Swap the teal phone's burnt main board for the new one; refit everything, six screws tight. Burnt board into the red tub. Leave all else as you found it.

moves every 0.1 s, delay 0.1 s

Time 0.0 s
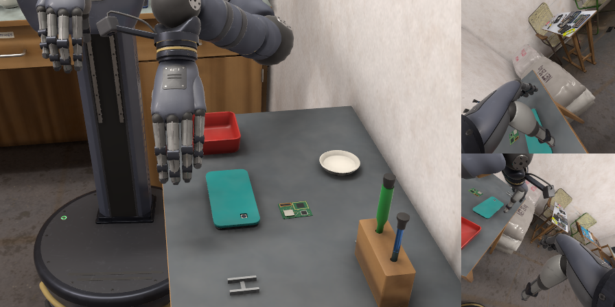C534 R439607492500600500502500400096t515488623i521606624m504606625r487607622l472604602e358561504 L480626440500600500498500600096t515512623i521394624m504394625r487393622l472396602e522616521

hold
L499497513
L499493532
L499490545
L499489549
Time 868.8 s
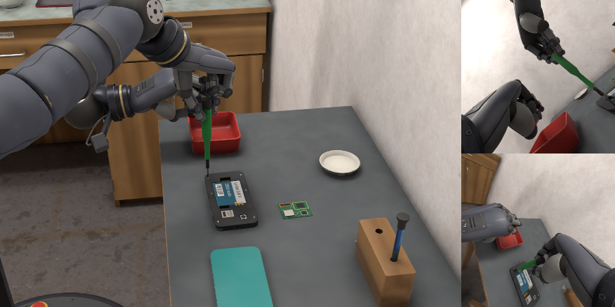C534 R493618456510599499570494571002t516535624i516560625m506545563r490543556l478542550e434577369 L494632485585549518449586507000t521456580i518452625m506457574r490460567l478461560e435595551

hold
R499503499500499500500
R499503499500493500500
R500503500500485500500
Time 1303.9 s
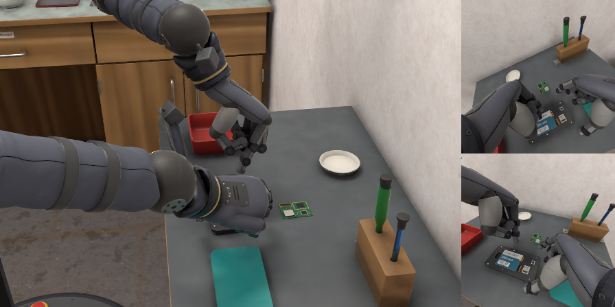C534 R504642424490584554598500517057t515497625i515596626m507543575r490540566l478539559e426565355 L506633440484594469404478484000t521456580i518452625m506457574r490460567l478461560e451591523

L499504490494497516500e522487499
R500500501 L500503494496498510500e514492500
hold
hold
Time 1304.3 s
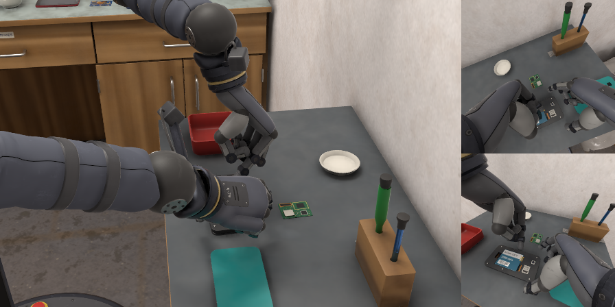C534 R504643424490584554598500517057t515497625i515596626m507543575r490540566l478539559e426565355 L505634437467587463410459484000t521456580i518452625m506457574r490460567l478461560e458586521

hold
hold
R499508505t500504500i500497500
R499516510t500504501m500500499
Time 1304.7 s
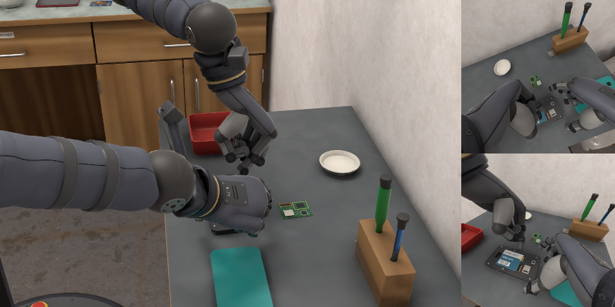C534 R504643424491584554598500517057t515497625i515596626m507543575r490540566l478539559e426565355 L505634437468587463410460484000t521456580i518452625m506457574r490460567l478461560e458586522

R498517508t500513501i500487501m500500497r500500498l501500498
R499512502t500502500i500498500m499500500r500500499l501500500
R500506499t500511500i500489501m500500499r500500498l500500499
R500502500t501514499i501487499m500500497r500500497l500500497
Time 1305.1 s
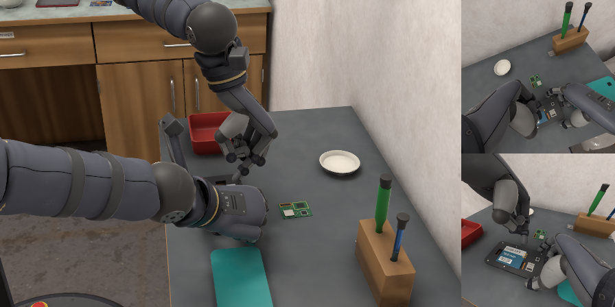C534 R503649427490584554598500517046t515505625i515588626m506543573r490540565l479539559e427569358 L505634437467587463410459484000t521456580i518452625m506457574r490460567l478461560e458586522

Rt500496499i500505499m500500501r500500501l500500501
Rt499493499i499508499
Rt499492499i499508499r500500502l500500502
Rt499494499i500504499r500500501l500500501
